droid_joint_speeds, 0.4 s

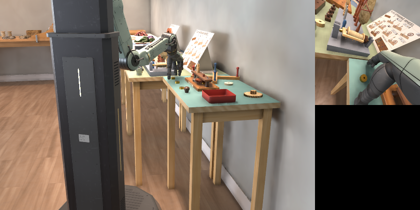R joints 23 15 94 7 -73 -12, 641 -192 827, 0 0 -100, 98 -19 0, 115, tips 20 -12 147, 31 124 150, 8 125 150, -13 49 80. Torso joints 650. Base. Camera -1243 -601 1216, 92 25 -29, 26 -97 -1

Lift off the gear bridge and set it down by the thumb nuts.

[0.08, 0.00, 0.25, -0.18, -0.23, 0.29, 0.26, 0.000, 0.041, 0.002, -0.001, -0.037, 0.001, 0.000, -0.038, 0.000, 0.000, 0.000, 0.000, 0.000, 0.000, 0.000, 0.000]
